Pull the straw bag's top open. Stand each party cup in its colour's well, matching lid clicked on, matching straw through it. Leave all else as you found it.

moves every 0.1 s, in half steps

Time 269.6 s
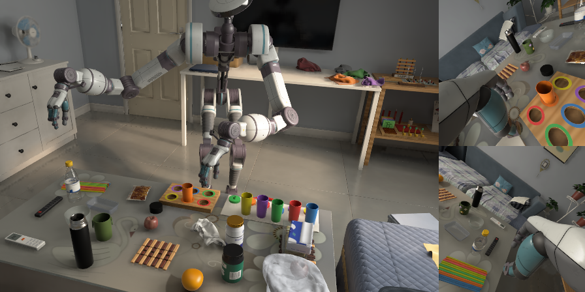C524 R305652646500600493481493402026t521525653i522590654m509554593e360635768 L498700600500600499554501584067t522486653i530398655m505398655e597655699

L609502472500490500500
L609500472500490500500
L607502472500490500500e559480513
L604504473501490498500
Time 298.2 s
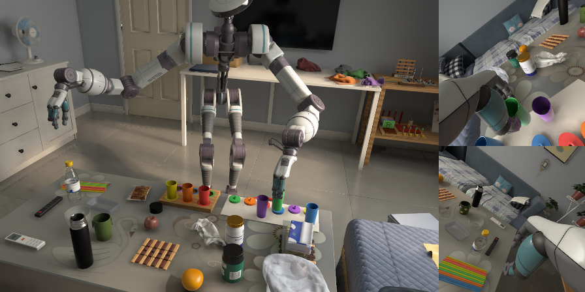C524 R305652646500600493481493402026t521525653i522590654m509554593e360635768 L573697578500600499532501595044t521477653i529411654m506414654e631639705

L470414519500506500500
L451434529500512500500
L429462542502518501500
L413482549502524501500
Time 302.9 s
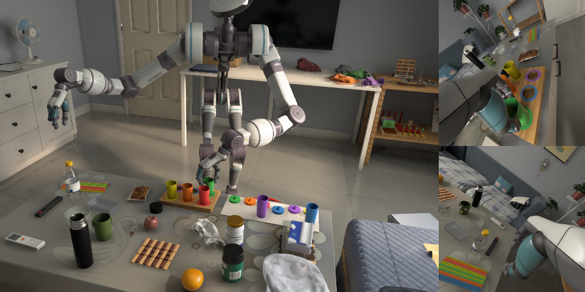C524 R305652646500600493481493402026t521525653i522590654m509554593e360635768 L492716624500600500589500545048t520479653i530409655m505412654e606654702

Lt501507500i500492500m500491500
Li500492500m500490500
Lt501503500
Lt500499500
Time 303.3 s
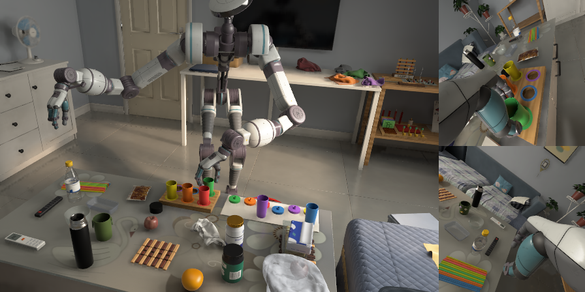C524 R305652646500600493481493402026t521525653i522590654m509554593e360635768 L492716624500600500589500545063t521485653i530401655m505402654e606654702

hold
Lt500499500
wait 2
L500490500
L500478500t500501500i500498500m501498500
L503460499t500503500i500497500m501497500e511484487
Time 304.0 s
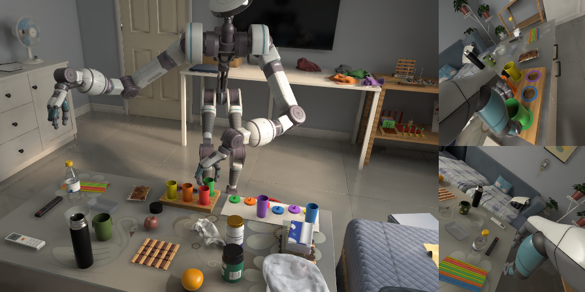C524 R305652646500600493481493402026t521525653i522590654m509554593e360635768 L493714624500600500589500545063t521484653i530400655m505401654e606654702

L508446496
L521444491500496500500
L536450484500492500500
L559464473500486500500
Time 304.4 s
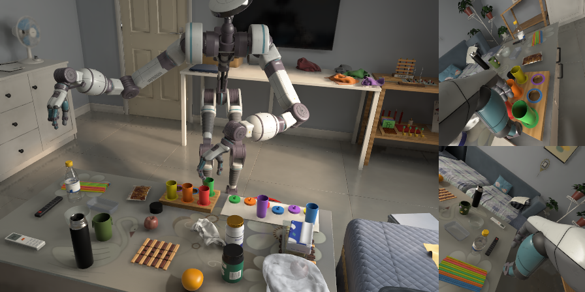C524 R305652646500600493481493402026t521525653i522590654m509554593e360635768 L497703622500600499588501548067t521486653i530398655m506398654e611650700

L579480465502484501500
L591494461502480501500
L597498457500480500500
L600500456500478500500
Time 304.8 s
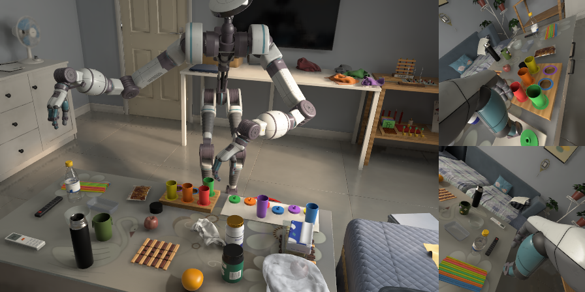C524 R305652646500600493481493402026t521525653i522590654m509554593e360635768 L515700614500600500580501559068t521486653i530398655m506398654e621647704

L600500456500478500500e545480517
L597502457501478498500
L600500456501478498500
L600500456500480500500
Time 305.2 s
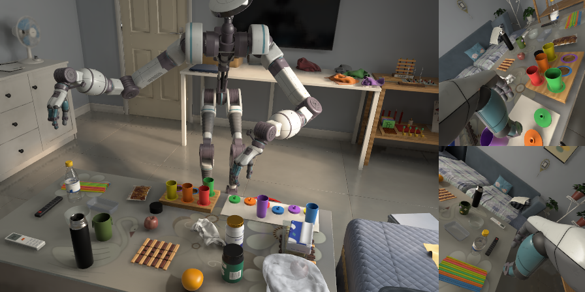C524 R305652646500600493481493402026t521525653i522590654m509554593e360635768 L537700604500600500570500572068t521486653i530398655m506398654e630643707

L600502456498480499500
L600502456498478499500
L598500455500478500500
L600500456500478500500e524480505
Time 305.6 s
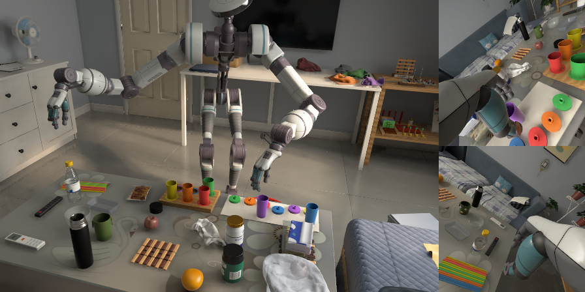C524 R305652646500600493481493402026t521525653i522590654m509554593e360635768 L558700595499600500558500582068t521486653i530398655m506398654e636640710

L600500456498478499500
L600500456499478497500
L598500455501478498500
L598500455500478500500
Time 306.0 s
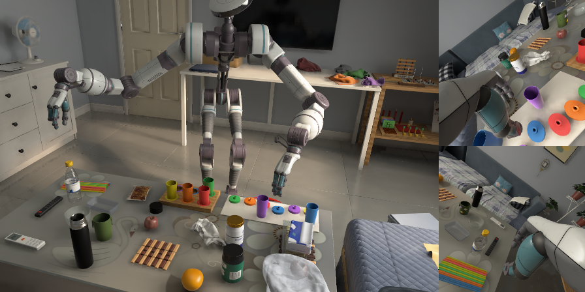C524 R305652646500600493481493402026t521525653i522590654m509554593e360635768 L579700585500600500543500590068t521486653i530398655m506398654e639636711

L600500456498478499500
L600502456499480497500
L597502457499480497500e505482487
L584506463498482499500
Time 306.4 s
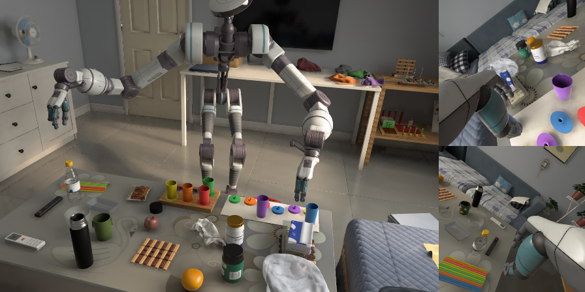C524 R305652646500600493481493402026t521525653i522590654m509554593e360635768 L600701576500600500529500596068t521486653i530398655m506398654e640633709

L569506468498486499500
L548510480500490500500
L528508487501494498500
L512506496
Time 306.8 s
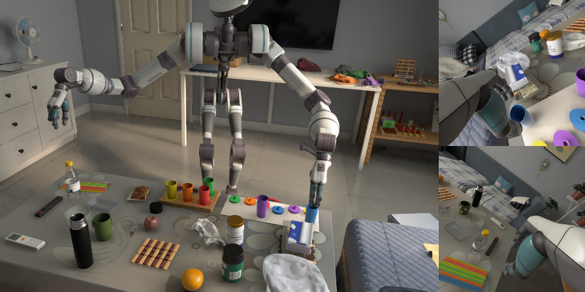C524 R305652646500600493481493402026t521525653i522590654m509554593e360635768 L612702571499600500521500598068t521486653i530398655m506398654e639632707

L503502499
L500500500498500499500
hold
hold
